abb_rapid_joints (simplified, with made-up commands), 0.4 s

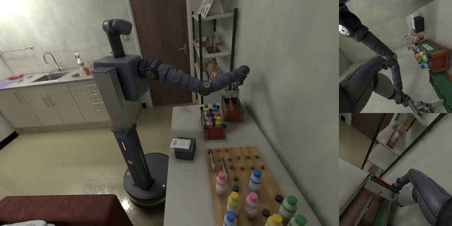R joints 18 63 11 54 82 -73 -55, 476 -673 976, 4 1 -100, 96 27 4, 0, tips 15 39 123, 24 51 126, 6 52 124, -10 43 56, -22 42 51. L joints 74 -13 -95 54 -14 59 11, 386 -332 1074, -4 -96 -28, 98 1 -18, 96, tips 15 12 123, 21 -106 124, 4 -106 125, -13 -107 122, -28 -104 102. Torso joints 772. Base. Camera -756 -765 1572, 73 42 -54, 42 -90 -13
T_ROB_R: MoveAbsJ [17.8,62.9,11.4,54.5,82.4,-73.4,-54.9], v10, fine, tool0;
T_ROB_R: g_MoveTo 0.0;
T_ROB_R: Set_thumb [15.0,38.7,123.0];
T_ROB_R: Set_index [24.1,51.1,125.6];
T_ROB_R: Set_middle [5.9,52.1,124.0];
T_ROB_R: Set_ring [-9.9,43.3,55.5];
T_ROB_R: Set_little [-21.7,41.6,50.7];
T_ROB_L: MoveAbsJ [73.8,-13.2,-94.9,54.3,-14.0,58.9,10.8], v10, fine, tool0;
T_ROB_L: g_MoveTo 96.0;
T_ROB_L: Set_thumb [15.1,12.0,123.1];
T_ROB_L: Set_index [21.1,-105.7,124.2];
T_ROB_L: Set_middle [4.0,-106.2,125.3];
T_ROB_L: Set_ring [-12.5,-106.9,121.5];
T_ROB_L: Set_little [-28.1,-104.4,102.2];
Set_torso [772.4];
Set_base [0.0,0.0,0.0];

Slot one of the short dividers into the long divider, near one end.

T_ROB_R: MoveAbsJ [16.8,61.8,13.7,52.9,84.2,-72.9,-55.3], v30, fine, tool0;
T_ROB_R: g_MoveTo 0.1;
T_ROB_R: Set_thumb [23.0,84.4,91.2];
T_ROB_R: Set_index [15.7,24.1,109.3];
T_ROB_R: Set_middle [4.0,30.8,109.3];
T_ROB_R: Set_ring [-10.3,42.8,55.6];
T_ROB_R: Set_little [-21.3,41.6,50.7];
